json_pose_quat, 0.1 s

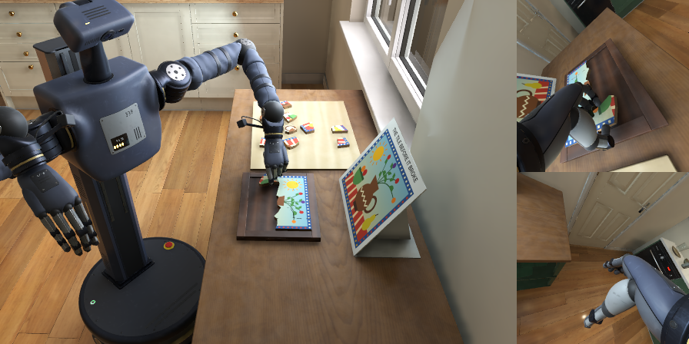R 420 -320 313, 0 0 -100, 100 0 0, 96, tips 15 -12 123, 21 106 124, 4 106 125, -13 107 122, -28 104 102. L 397 320 27, 0 1 -100, -69 73 1, 25, tips 16 -20 107, 16 -74 107, 7 -45 63, -10 -42 56, -22 -41 51. Base. Camera 1071 -532 891, -51 60 -61, 77 64 -1
{"right": {"position": [0.420, -0.320, 0.313], "rotation": [0.000, -0.707, -0.707, 0.000], "gripper": 0.096, "thumb": [0.015, -0.012, 0.123], "index": [0.021, 0.106, 0.124], "middle": [0.004, 0.106, 0.125], "ring": [-0.013, 0.107, 0.122], "little": [-0.028, 0.104, 0.102]}, "left": {"position": [0.397, 0.320, 0.027], "rotation": [0.000, 0.370, -0.929, -0.003], "gripper": 0.025, "thumb": [0.016, -0.020, 0.107], "index": [0.016, -0.074, 0.107], "middle": [0.007, -0.045, 0.063], "ring": [-0.010, -0.042, 0.056], "little": [-0.022, -0.041, 0.051]}, "base": [0.000, 0.000, 0.000]}

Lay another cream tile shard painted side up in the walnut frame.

{"left": {"position": [0.398, 0.320, 0.023], "gripper": 0.009, "thumb": [0.017, -0.025, 0.105], "index": [0.017, -0.068, 0.105], "middle": [0.007, -0.044, 0.064], "ring": [-0.011, -0.042, 0.056], "little": [-0.021, -0.041, 0.051]}}
